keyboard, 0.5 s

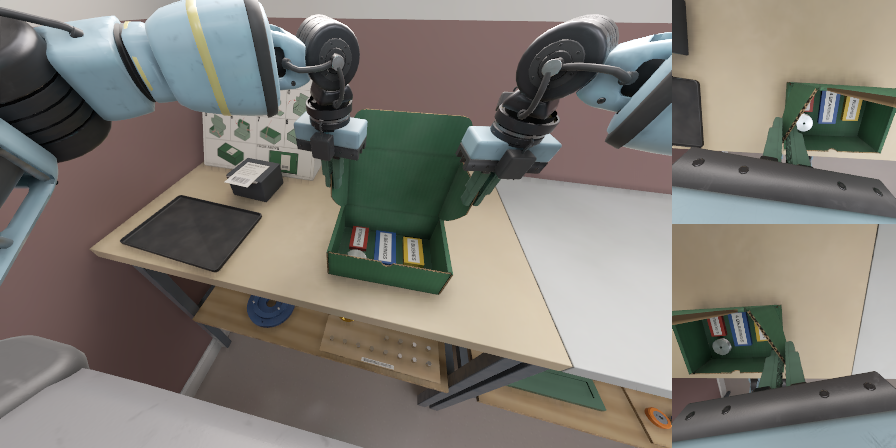R 247 253 321, -2 100 10, 100 2 -4, 6. L -5 256 379, 4 100 9, 93 0 -38, 7. Base. Head 12 45. Camera 435, 0 71 71, 100 0 0

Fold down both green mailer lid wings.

R> a28 f3 s5 i1 e14 x2 L> d24 f3 s16 i1 q13 x5
